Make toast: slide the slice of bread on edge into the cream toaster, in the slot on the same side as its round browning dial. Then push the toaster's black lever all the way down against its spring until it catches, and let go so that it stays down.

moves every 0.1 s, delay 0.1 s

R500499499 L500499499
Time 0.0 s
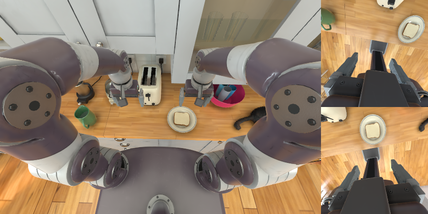C558 R535622328500600499600500496093e545529269 L467623329500600499600500496094e454529271

R501501501
R507506507502502497500
R515514517505504493500
R523523528507505489500 L500500500
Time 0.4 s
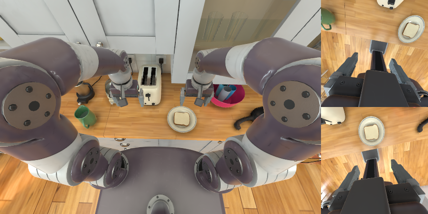C558 R537624330504600501600497494093e545529271 L467623329500600499600500496094e454529271

R527532538510506488500
R526540546514505489500
R519548549516501493500
R506556547516497500500
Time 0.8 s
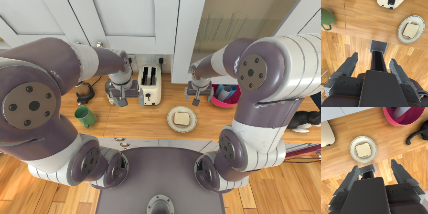C558 R548640347520597516597483485093e543533287 L467623329500600500600500496094e454529271

R490563538513495509500
R472569524508493519500
R458569506502492526500e505546547
R451562490497493531500e507548540
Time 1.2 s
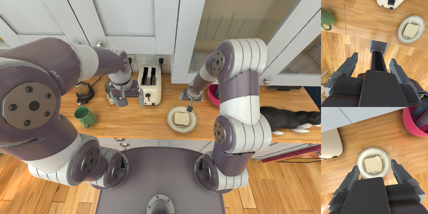C558 R540669361500595530600503491093e543549310 L467623329500600499600500496094e454529271

R451551477491494532500e510548532 Le500502499
R457538471488495529500e510543525 Le500499500
R466526470487497525500e509535521
R476516474489498519500e508528514
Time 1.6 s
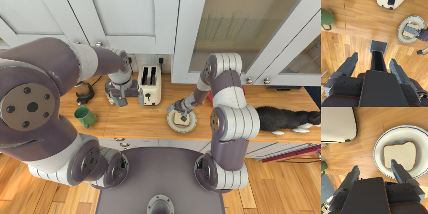C558 R521690352457589515590544494093e546568325 L467623329500600500600500496094e454529270

R486508483493498512500e505518507 Le500502500
R494503491
R498500497499500501500
hold
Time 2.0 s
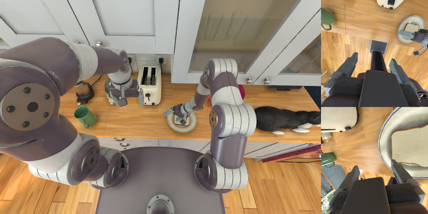C558 R515693346445583506583556491093e548576329 L466622329500600499600500496094e454529270

hold
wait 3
R500499498
hold
hold
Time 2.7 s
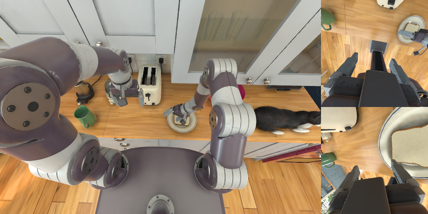C558 R515692346445583506583556491093e548576329 L467622329500600499600500496094e454529271

R500504503500500500468
R500511509500500500460
R500518515500500500461
R500523518
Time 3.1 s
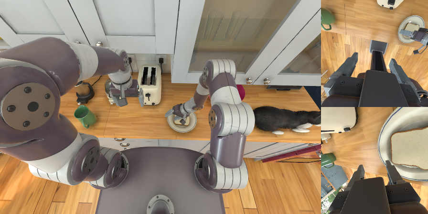C558 R515696349445583506583556491041e548581332 L467622329500600499600500496094e454529271

R500523515
R501520509
R505514503
R510508499
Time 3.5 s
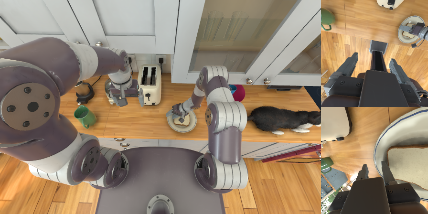C558 R516706354444583505583556491040e549591335 L467622329500600499600500496094e454529270

R517504497
R522502496
R526500496
R528500497
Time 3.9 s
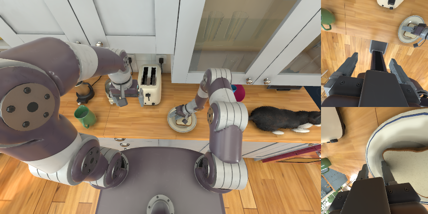C558 R522708354444583506582556491040e554592335 L467622329500600499600500496094e454529271

R528500497
R527499496
R521499496
R513499497
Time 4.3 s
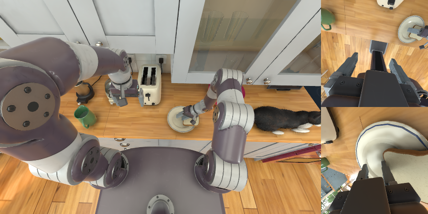C558 R534707353444583506582556491040e564592334 L466622329500600499600500496094e454529271

R506495499501501501500
R501489500501503502500
R499481500502506504500
R501476499503508506500
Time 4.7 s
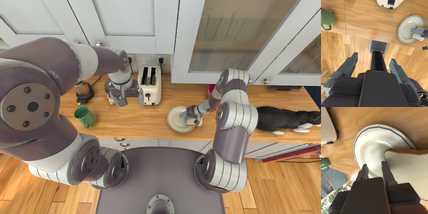C558 R537704352442581509581558489040e568588332 L466622329500600499600500496094e454529270

R507480495504510508500
R514488492505511509500
R520494490505512510500
R524498487505513510500
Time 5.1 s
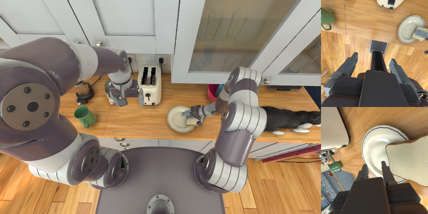C558 R541697351437574522572567482040e574586328 L467622329500600499600500496094e454529271

R525499487505513510500
R525499487505512510500
R525498486505512509500
R524498486504512509500
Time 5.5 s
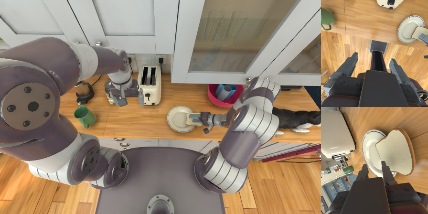C558 R553697345432560542555580475040e593593317 L466622329500600499600500496094e453529271

R525498487505513510500
R525499487505513510500
R525499487505512509500
R523498487504511508500
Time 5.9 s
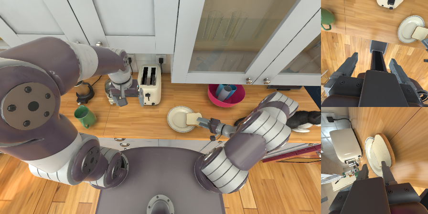C558 R564696340434546559537589472040e606601305 L466622329500600499600500496094e453529271

R517498490503509506500
R510499493502506504500
R504499497501503502500
hold
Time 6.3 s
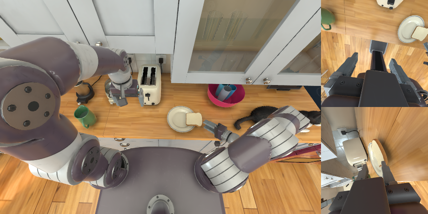C558 R571696337438538568526592472040e611605298 L466622329500600499600500496094e453529271

hold
hold
R500499499
hold
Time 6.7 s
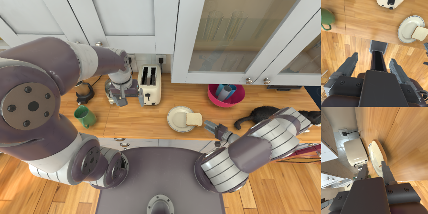C558 R571696336438538569525593472040e611605297 L466622329500600499600500496094e454529271

R499502500
R497507501
R496513502500501500500
R495520503500502500500
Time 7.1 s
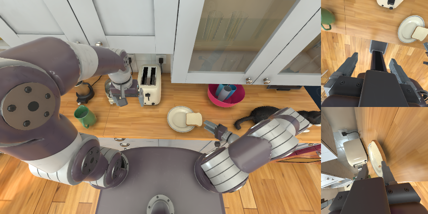C558 R571698337438538569525593472040e611608298 L466622329500600499600500496094e453529271

R493519507500502500500
R489512511
R487506513
R486502514
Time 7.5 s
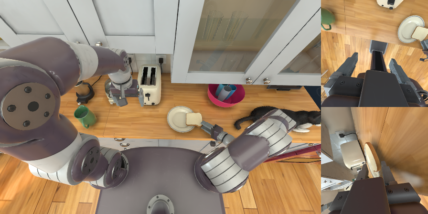C558 R568705340439537570524593472040e608614302 L466622329500600499600500496094e453529271

R488499512
R491496507
R495495503501501500500
R498494501
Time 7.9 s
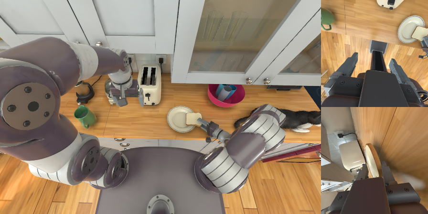C558 R563705345440538570524593471040e604614308 L466622329500600499600500496094e454529271

R499495499
R499497499
hold
R499499500500500500468
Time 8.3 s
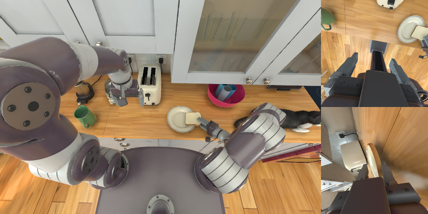C558 R563704346440537571524593472040e604613308 L466622329500600499600500496094e453529271

hold
hold
hold
hold
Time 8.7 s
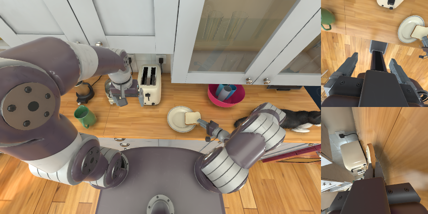C558 R563704346440537571524593471007e603613308 L466622329500600499600500496094e453529271

hold
hold
hold
R498499499
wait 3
R499495499500499498500
R499490500501499495500
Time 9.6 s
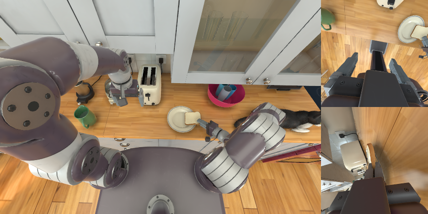C558 R563703346440538570525592472007e603612308 L466622329500600499600500496094e453529271

R498484501501499492500
R497479502502499490500
R494473503503499487500
R491467504503498486500
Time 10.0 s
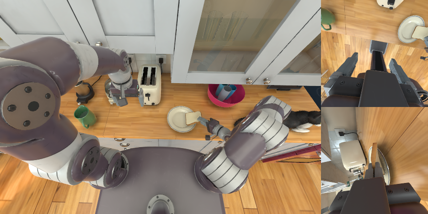C558 R562696347444544571537589474007e601604309 L466622329500600499600500496094e453529271

R485465506502498487500
R479465507502498488500
R472465507503498490500
R467465507502499492500
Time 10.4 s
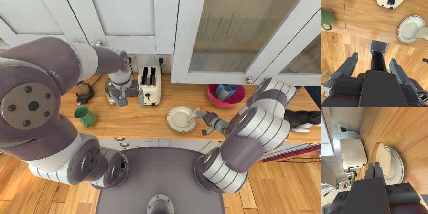C558 R554679350453553571556580478007e586580314 L466622329500600499600500496094e454529271

R464465508502499493500
R462465508502499494500
R463465508502499494500
R463465508502498494500
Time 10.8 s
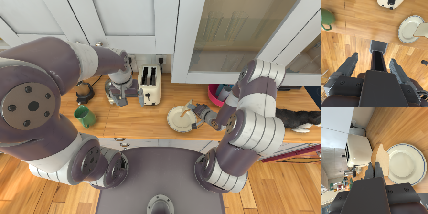C558 R540666353458556571564574480007e569567315 L466622329500600499600500496094e454529271

R463465509502498494500
R463465508502499494500
R463466508502499494500
R464466509501499494500
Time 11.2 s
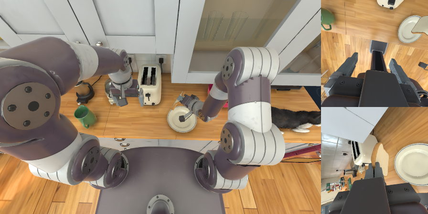C558 R522650358463559572573566483007e545548303 L467622329500600499600500496094e454529271

R466469511501499493500
R467473514502498491500
R470479518503498488500
R473484522503498487500
